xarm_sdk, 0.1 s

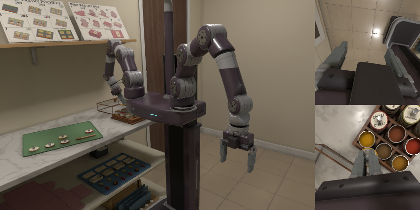R -100 -527 104, -32 29 -90, 66 75 1, 12. L 173 527 98, 0 0 -100, 0 -100 0, 94. Base. Camera 885 858 542, -67 -69 -27, -71 71 -4
right.set_servo_cartesian([-100.0, -526.6, 103.6, 179.6, -25.3, 138.7])
right.set_gripper_position(111)
left.set_servo_cartesian([172.7, 526.8, 97.6, 180.0, 0.0, 0.0])
left.set_gripper_position(850)
base.move(0.0, 0.0, 0.0)

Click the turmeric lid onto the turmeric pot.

right.set_servo_cartesian([-120.7, -507.5, 100.8, 179.6, -25.3, 138.7])
right.set_gripper_position(3)
left.set_servo_cartesian([172.6, 526.8, 97.7, 179.9, 0.0, 0.0])
base.move(0.0, -0.1, 0.0)
